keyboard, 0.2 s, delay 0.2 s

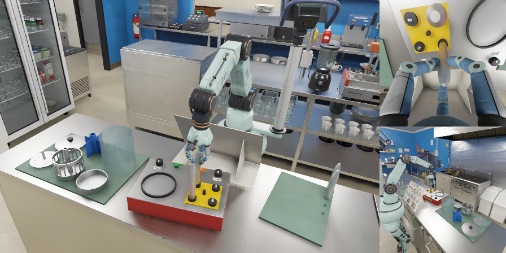R 54 629 826, -1 100 1, -64 -2 77, 17, tips 0 -14 145, 15 9 146, -16 9 146. Base. Camera 852, 2 50 86, 100 -3 0

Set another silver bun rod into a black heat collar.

> e19 x15
